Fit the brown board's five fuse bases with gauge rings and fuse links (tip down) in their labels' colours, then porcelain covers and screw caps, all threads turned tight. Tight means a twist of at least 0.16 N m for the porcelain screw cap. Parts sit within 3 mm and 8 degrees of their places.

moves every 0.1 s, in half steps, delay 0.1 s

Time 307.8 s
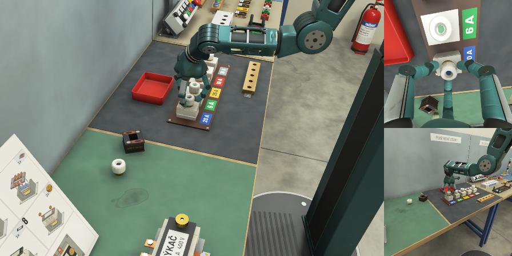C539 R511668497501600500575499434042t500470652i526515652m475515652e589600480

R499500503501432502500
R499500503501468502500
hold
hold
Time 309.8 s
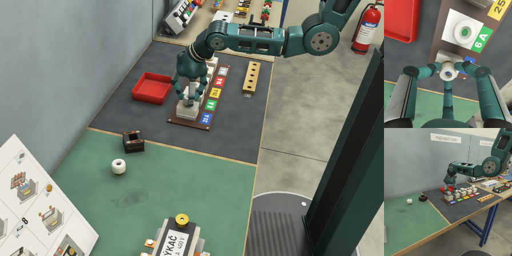C539 R511669498500600500587500451033t500475653i521512653m477513653e590600480

R499502498500594500500t500513494i483490491m517490492
R499500498500604500500i485491492
R497500499500610500500m515491493
R498500501500610500500
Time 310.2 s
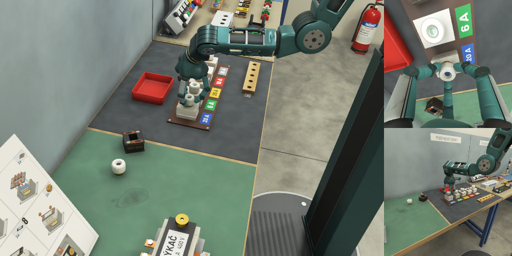C539 R511669497500600499532499405029t500477652i519511652m480512652e580597479

R498500501500610500500
R498500501502610499500
R498500501499610498500
R498500501499610498500
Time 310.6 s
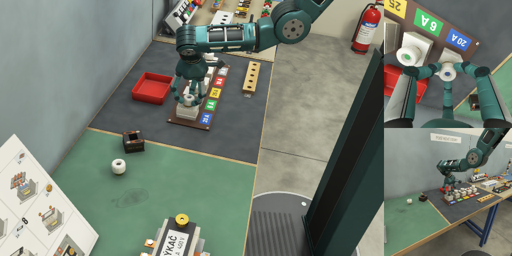C539 R511669497500600500452500412029t500477652i519511652m480512652e564590480

R498500501499612498500
R499500503500612500500
R499498503498612501500
R499498503498612501500
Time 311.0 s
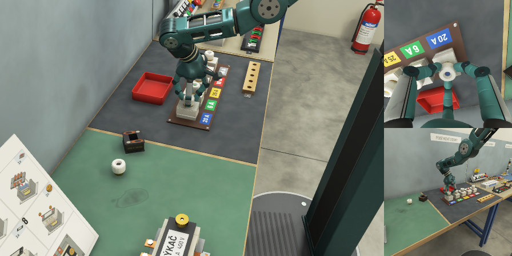C539 R511669497500600501403500476029t500477652i519511652m480512652e551580486

R499500503497612499500
R501500502498612501500
R501498502498600501500
R501498502498582501500
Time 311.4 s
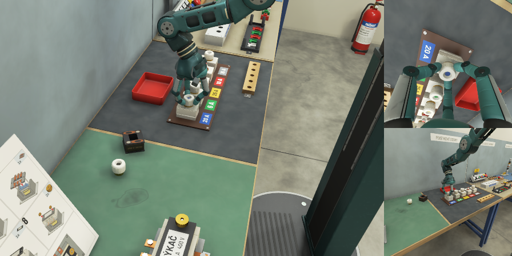C539 R511669497500600501416500555029t500477652i519511652m480512652e553581493

R501500502498572501500
R501500502497568502500
R503498501498566504500
R503498501499566503500
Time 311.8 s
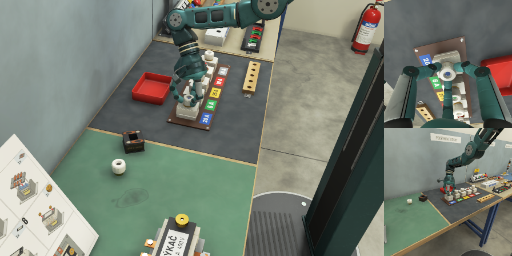C539 R511669497501600500456500590029t500477652i519511652m480512652e562587494

R503500501498568501500
R501500502498568501500
R503498501499556503500
R500498500499540503500
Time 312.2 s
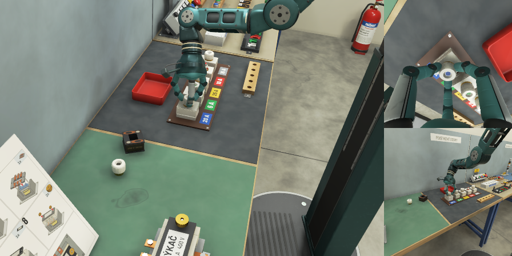C539 R511669497501600500502500600029t500477652i520511652m480511652e571592493

R500500500498530501500
R500500500498526501500
R500500500500496500500
Rm512492494
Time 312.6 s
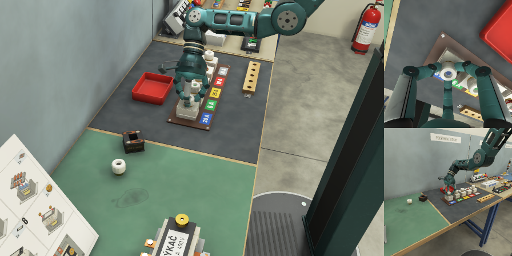C539 R511669497501600500519500598030t500477652i521512652m481511651e573593492

hold
hold
hold
R500500500500530500500
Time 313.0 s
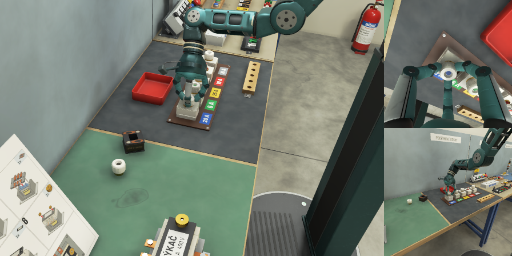C539 R511669497501600500513500599030t500477652i521512652m481511651e572593492

R500500500500556500500
R498500501500560500500i483489492
R500500500500550500500
R502500499501530502500i485490492
